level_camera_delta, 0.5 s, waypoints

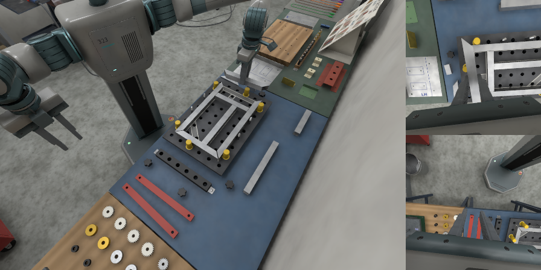R -418 498 297, 0 100 0, 63 0 77, 38. L 173 601 670, 1 100 0, -52 0 -85, 25. Base. Camera 755, -2 85 53, 100 2 0

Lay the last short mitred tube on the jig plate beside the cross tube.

R501500500 L489563507500508501488 B500500500
